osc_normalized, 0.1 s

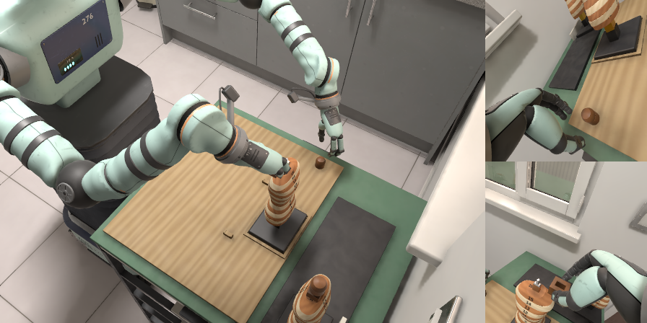R 653 -40 322, 0 45 -89, 100 0 0, 8, tips 13 25 104, 13 53 105, 5 38 53. L 657 249 71, 0 0 -100, -87 50 0, 38, tips 13 -14 105, 20 -65 105, 5 -65 105. Base. Camera 856 -448 983, -32 48 -82, 83 55 -1

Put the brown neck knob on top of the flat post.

[0.007, 0.005, 0.006, 0.000, 0.000, 0.000, 1.00, 0.000, 0.000, 0.000, 0.000, 0.000, 0.000, 0.000, 0.000, 0.000, 0.000, 0.000, 0.000, 0.000, 0.000, 0.000, 0.05, 0.000, 0.000, 0.000, 0.000, 0.000, 0.000, 0.000, 0.000, 0.000, 0.000, 0.000, 0.000]
